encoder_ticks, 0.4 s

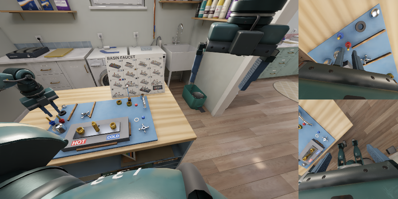R joints 128 25 -94 95 -55 99 -108, 388 -66 358, 0 0 -100, 0 -100 0, 110. L joints 58 107 -72 94 -82 76 -118, 275 615 101, 0 0 -100, 96 -27 0, 24. Torso joints 417. Base. Camera 109 28 493, 71 25 -66, 33 -94 0
3501,2331,980,3129,1426,3172,816,110,2708,3263,1228,3113,1116,2918,705,24,417,0,0,2048

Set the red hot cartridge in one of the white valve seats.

3501,2331,980,3129,1426,3172,816,110,2689,3249,1192,3108,1113,2862,707,24,417,0,0,2048
